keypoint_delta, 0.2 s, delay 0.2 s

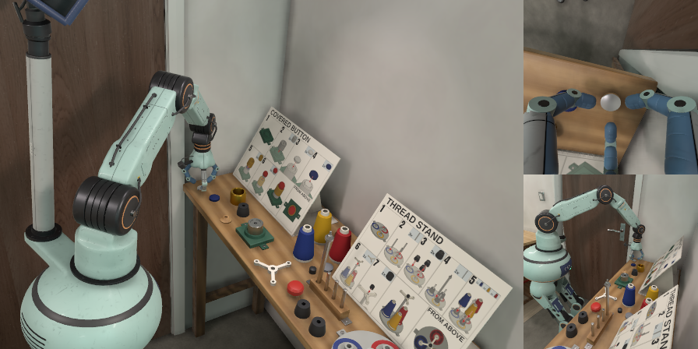R -140 1028 1576, 0 100 -1, -24 1 97, 45, tips 0 -31 133, 26 15 133, -26 15 133. Base. Camera 1051, 4 52 85, 100 -8 0

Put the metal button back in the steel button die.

R500509500499500508503500492t500503500i496497500m505497500
